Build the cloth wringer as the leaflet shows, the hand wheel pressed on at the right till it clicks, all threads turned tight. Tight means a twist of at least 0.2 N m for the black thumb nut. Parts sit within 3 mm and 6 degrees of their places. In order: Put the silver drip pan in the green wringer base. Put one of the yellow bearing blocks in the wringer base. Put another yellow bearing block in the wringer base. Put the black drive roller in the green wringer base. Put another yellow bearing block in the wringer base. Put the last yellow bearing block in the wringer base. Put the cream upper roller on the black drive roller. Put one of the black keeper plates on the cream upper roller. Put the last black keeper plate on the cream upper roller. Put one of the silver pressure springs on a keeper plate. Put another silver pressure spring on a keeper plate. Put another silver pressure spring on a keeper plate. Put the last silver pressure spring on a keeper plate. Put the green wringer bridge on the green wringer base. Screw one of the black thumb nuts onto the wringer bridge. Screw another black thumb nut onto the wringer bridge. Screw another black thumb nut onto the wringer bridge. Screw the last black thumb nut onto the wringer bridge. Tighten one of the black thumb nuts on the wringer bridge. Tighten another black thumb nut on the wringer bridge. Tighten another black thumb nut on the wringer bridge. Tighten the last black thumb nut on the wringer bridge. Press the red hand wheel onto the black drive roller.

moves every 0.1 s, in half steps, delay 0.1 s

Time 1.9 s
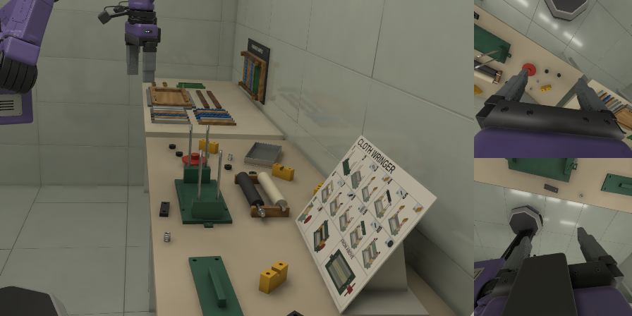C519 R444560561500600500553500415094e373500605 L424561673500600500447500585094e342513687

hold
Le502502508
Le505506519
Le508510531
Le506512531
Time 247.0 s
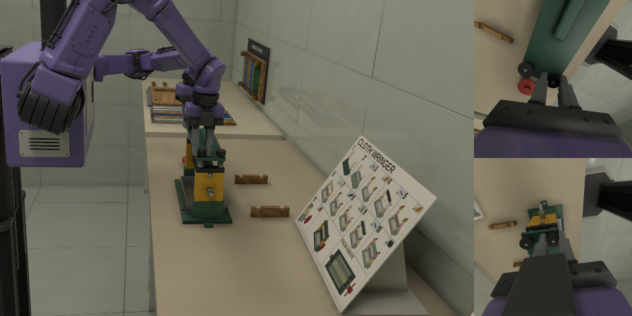C519 R485606559499600500402499478024e440501509 L473606620501600500411501454024e420570683

hold
hold
R502500501500506498516 L500500498500506500516
hold
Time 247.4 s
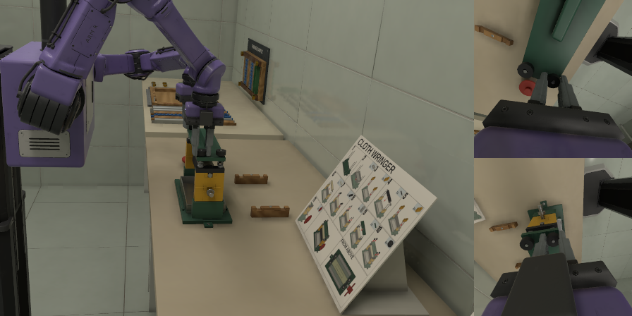C519 R485606559499600500402499480027e439501510 L473606620501600500410501457024e420570683

hold
hold
hold
R500500498
hold
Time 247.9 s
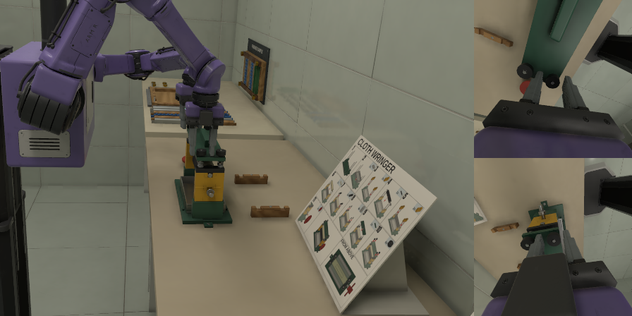C519 R485606559500600499402500482040e439501511 L473606620501600500409501459040e420570683

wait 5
R498500500 L500502500
hold
hold
hold
R495476495 L500480502500498500500
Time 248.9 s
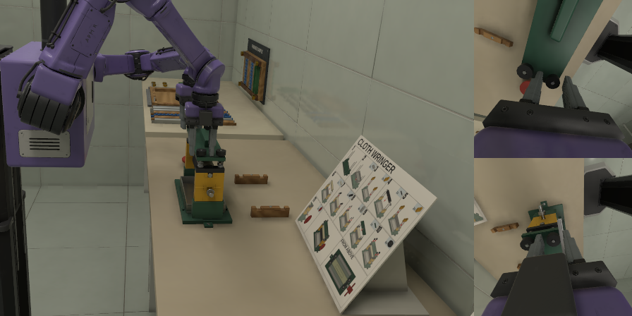C519 R485606559500600499402500482040e439501511 L473606620501600500409501459040e420570683

R484456487 L502460508500496500500
R459452467 L509440527500486500500
R430466444e441472432 L514432548500474500503e484468508
R414480431e462484392 L523432575500460500500
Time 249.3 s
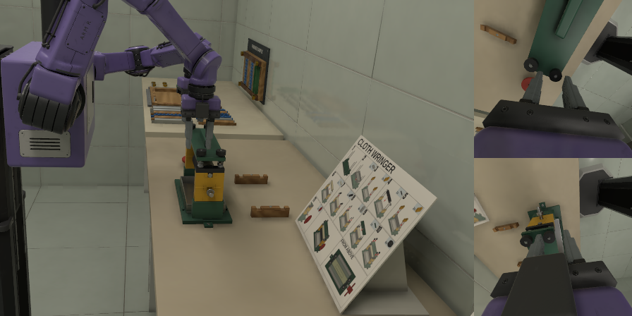C519 R481600556500600500402500482040e434499507 L474600622501600500411501455040e420567683

R412492430e492500364 L529438590500450500500
R430498444e509514376 L534442599500446500500
R452502459e514516408 L536446598500444500500
R474502478e510512450 L532452591500450500500
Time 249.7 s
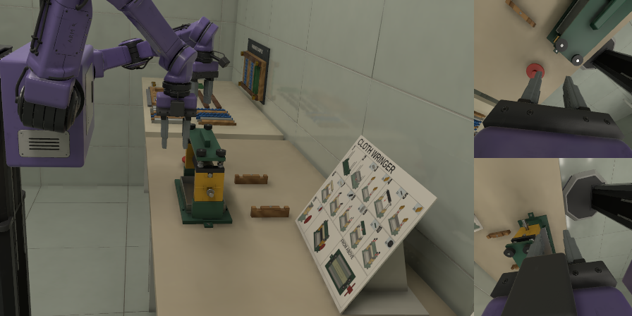C519 R468599545500600500402500482040e430497488 L479589637501600500427500432043e415562685

R487500491 L527458580500458500500
L517470560500470500500
L512480538502478500500
L507488519
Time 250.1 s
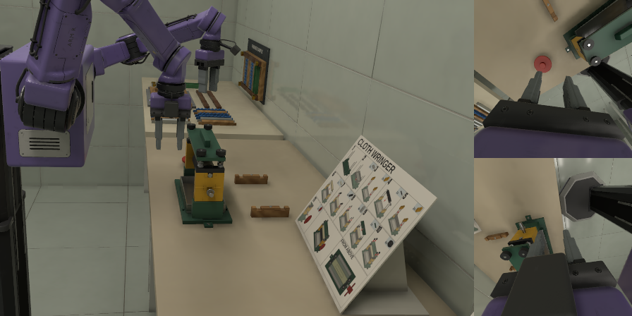C519 R465599543500600500402500482040e431499482 L483582650500600499445500417043e413558685

L504494507
hold
hold
hold
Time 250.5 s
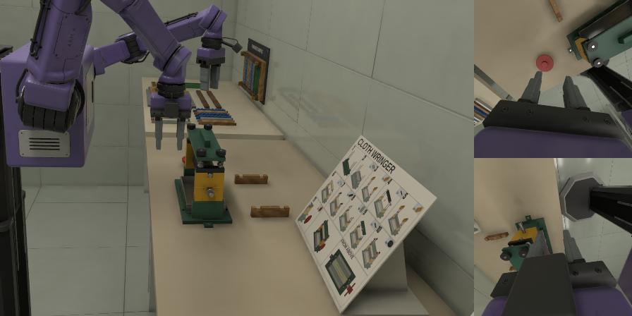C519 R465599543500600500402500482040e431499482 L484581651501600500448501415043e413557685

B496500500
B484500500
B468500500
B456500500
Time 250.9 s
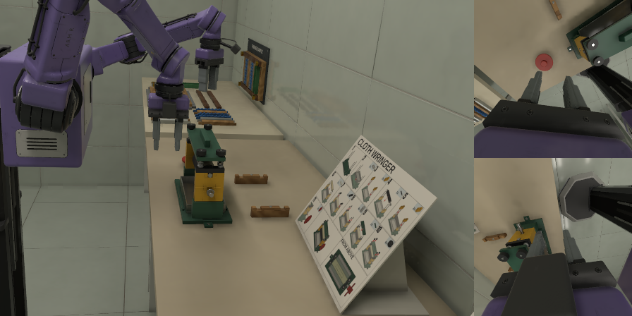C519 R463599543499600499402499482040e428499481 L481582651500600500448500415043e410557685

B452500501
B457500501
B470500500
L513506503499500502500 B486500500
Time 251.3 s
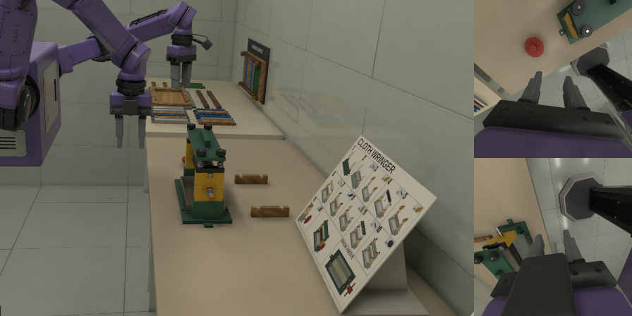C519 R441598538501600500402501482040e410499478 L459580647502600501448501415043e392557681

L515508502 B497500506
B501500516
B501500528
L492496502 B501500539
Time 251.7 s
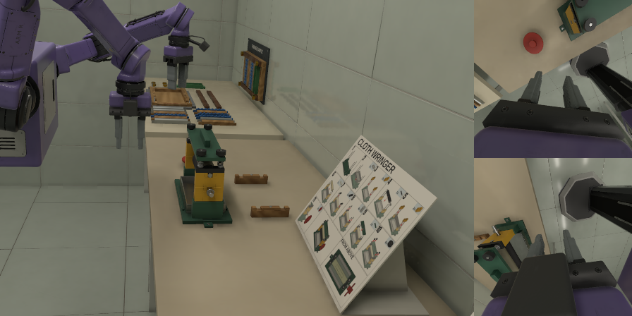C519 R442599541500600500402500479040e408499478 L457582649500600500450500413043e386557681

R494498501 B500500550
R499500502 L497500503 B500500558
B500500566
R500500502 B500500572
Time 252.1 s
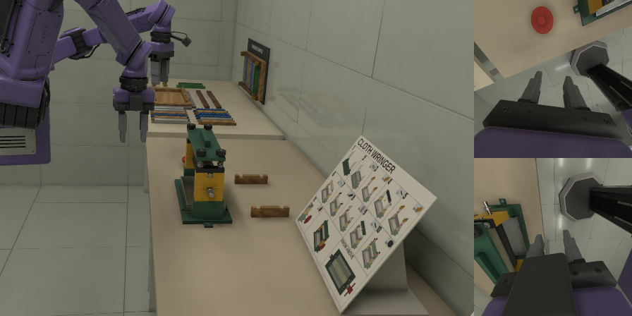C519 R442599554500600500407500464040e418499486 L439581664500600500464500407043e367557684

B500500576
L496498501 B500500578
R498500500 B500500579
B500500579
